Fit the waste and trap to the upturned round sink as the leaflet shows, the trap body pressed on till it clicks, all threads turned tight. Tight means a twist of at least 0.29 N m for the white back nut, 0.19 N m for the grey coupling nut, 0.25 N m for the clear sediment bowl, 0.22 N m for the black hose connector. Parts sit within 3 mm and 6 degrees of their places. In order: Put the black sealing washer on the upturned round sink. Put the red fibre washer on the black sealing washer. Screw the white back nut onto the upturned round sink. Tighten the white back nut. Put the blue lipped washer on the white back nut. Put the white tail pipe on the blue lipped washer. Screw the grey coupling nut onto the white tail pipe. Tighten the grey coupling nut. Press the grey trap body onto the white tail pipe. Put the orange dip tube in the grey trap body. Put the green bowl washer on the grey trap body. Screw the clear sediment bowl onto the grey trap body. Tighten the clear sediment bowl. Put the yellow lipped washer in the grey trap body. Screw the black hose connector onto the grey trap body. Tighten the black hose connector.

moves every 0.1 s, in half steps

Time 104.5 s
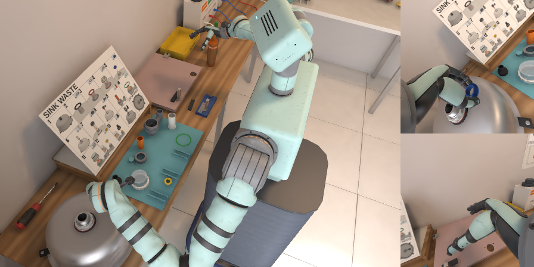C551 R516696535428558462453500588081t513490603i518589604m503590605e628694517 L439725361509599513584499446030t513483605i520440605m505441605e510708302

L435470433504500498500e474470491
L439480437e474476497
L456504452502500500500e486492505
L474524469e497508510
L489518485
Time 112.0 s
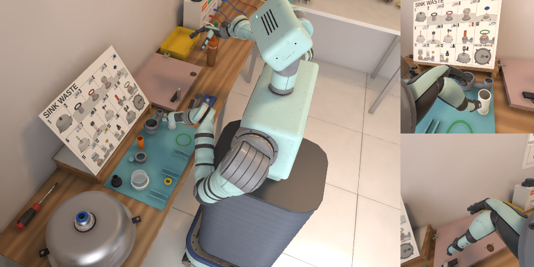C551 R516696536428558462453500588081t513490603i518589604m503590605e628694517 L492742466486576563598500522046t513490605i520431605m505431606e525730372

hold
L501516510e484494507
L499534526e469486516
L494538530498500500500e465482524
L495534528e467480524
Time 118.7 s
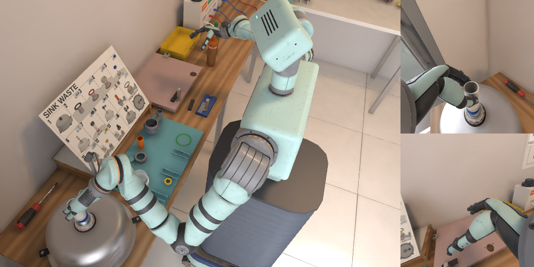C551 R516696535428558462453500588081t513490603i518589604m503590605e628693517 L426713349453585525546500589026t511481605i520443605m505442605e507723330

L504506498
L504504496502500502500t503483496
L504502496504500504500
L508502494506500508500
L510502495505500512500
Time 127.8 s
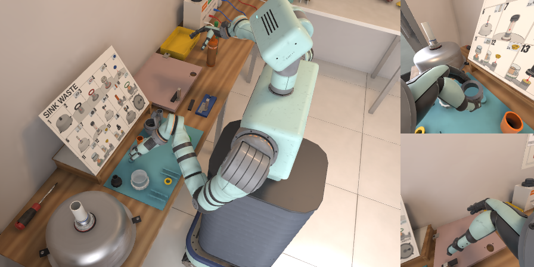C551 R516696536428557462453500588081t513490603i518589604m503590605e628694517 L459746424455583533557499582045t512490604i520432605m505432605e524732365

L470430428496486498500e500498504
L468436422496488498500e494498502
L466440418498488496500e488498499
L464446416496486496500e484496499
L464448414496486498500e480494499
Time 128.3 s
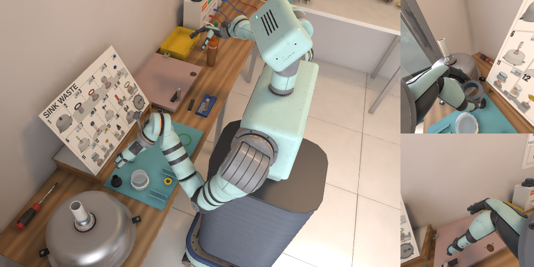C551 R516696536428558462453500588081t513490603i518589604m503590605e628694517 L449728401455586525546499589045t512490604i520432605m505432605e522731365

L464450414498486498500e476492499
L464452412498486498500e470490498
L464450412496486498500e464488498
L464450412496486498500e458486498
L462450412498486498500t502483497e454482498
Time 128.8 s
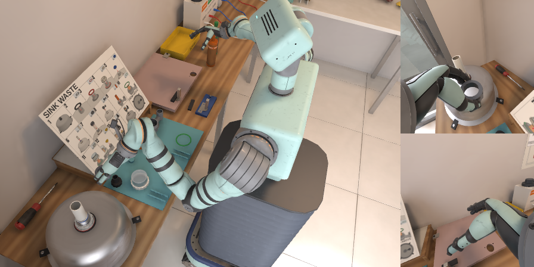C551 R516696536428558462453500588081t513490603i518589604m503590605e628694517 L439715378455587518535499594045t512490604i520432605m505432605e514728365

L462450412498486496500e450478495
L464452412496486496500
L464456412496486498500
L464464414498488498500
L473492433498492498500
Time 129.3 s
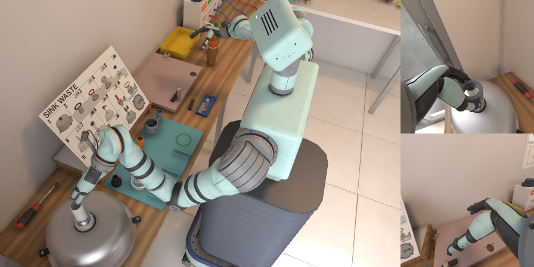C551 R516696536428558462453500588081t513490603i518589604m503590605e628694517 L429703354457589511524499597045t513490604i520432605m505432605e500722362

L484516455e496504454
L493516476e502506466
L499504490500498502500e501502488
Le500500498
hold
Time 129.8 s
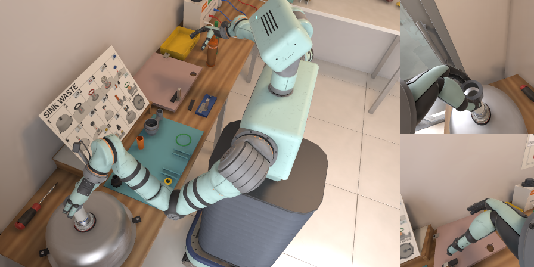C551 R516696535428558462453500588081t513490603i518589604m503590605e628694517 L427706348456589510521500598045t513490604i520432605m505432605e500722356

L502500500
L502514498
L502528498498500500500
L502526498
L502518498
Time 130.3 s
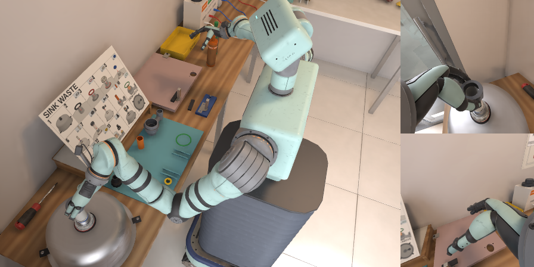C551 R516696535428558462453500588081t513490603i518589604m503590605e628694517 L427711349456589509521501598045t513490604i520432605m505432605e503724354

L504512498
L502506498e505504486
L502506498502500508500
L502508496503500514500
L502512496505500514500
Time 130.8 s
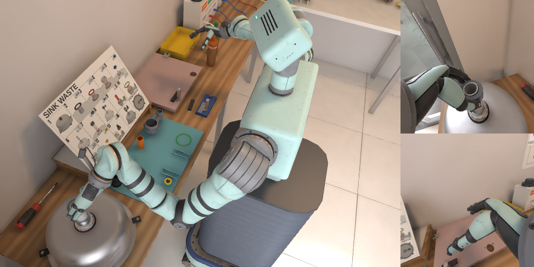C551 R516696536428558462453500588081t513490603i518589604m503590605e628694517 L427714349453588509521501598045t513490604i520432605m505432605e506726349

L502520498505500514500
L502534498
L502546498
L502546498e522504469
L502538498
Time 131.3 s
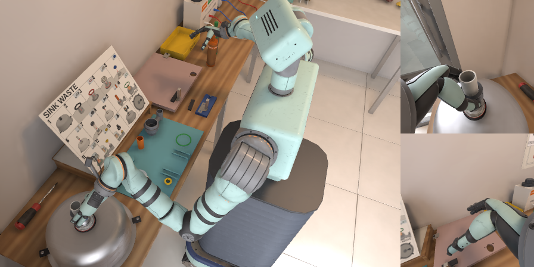C551 R516696536428558462453500588081t513490603i518589604m503590605e628693517 L427724349446584511521501598045t513490604i520432605m505432605e513728340

L502526498
L502516498
hold
hold
L498502500
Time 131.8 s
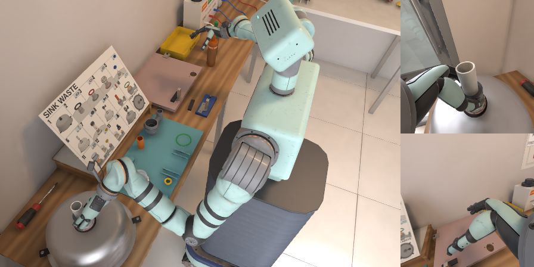C551 R516696535428557462453500588081t513490603i518589604m503590605e628693517 L428728349446583511521501598044t513489604i520432605m505432605e515729338

hold
L498502500500502500500
L498502498500510500500
L498502498498522502500
L496502496500542502500t500483498m501509498
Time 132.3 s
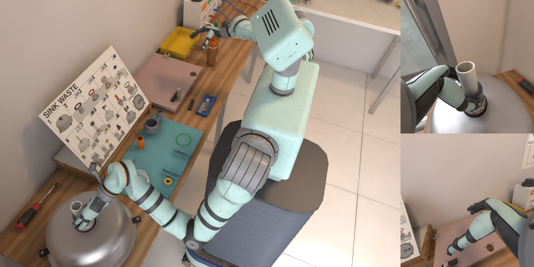C551 R516696536428557462453500588081t513490603i518589604m503590605e628694517 L428728349446583513526501596045t514489604i520432605m505432605e516728334

L494502494500562500500e518464381
L494502492500584498500
L492504494500600498500
L492502496502604498500
L492502496502606498500
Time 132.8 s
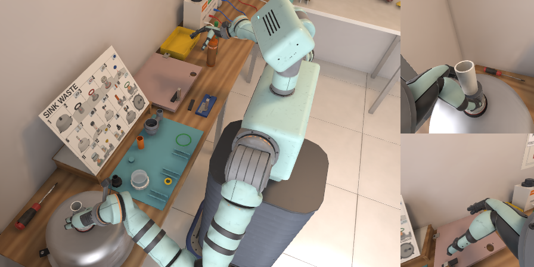C551 R516696535428557462453500588081t513490603i518589604m503590605e628693517 L427729348474584548589501546044t514489604i520432605m506432605e520709298

L492500498502606500500t498484498e470392430
L490498495502602500500e449430477
L488496497502602500500e431476521
L490494499504602502500e415498550
L492494502504588502500t496483497m499509499
